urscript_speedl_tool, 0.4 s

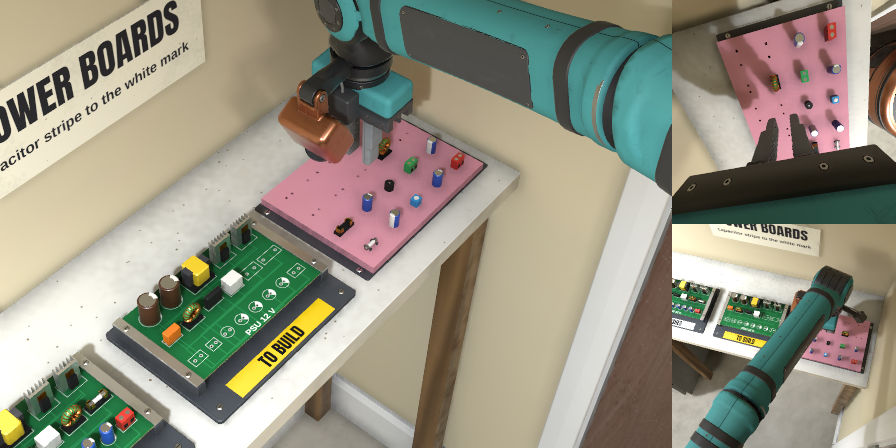R 54 825 896, 4 100 4, 78 0 -63, 18. Camera 873, 2 73 68, 100 -3 0

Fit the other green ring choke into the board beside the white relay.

speedl(in_tool([0.082, -0.002, 0.013, 0.02, 0.03, 0.00]), a=5)
rq_move(214)
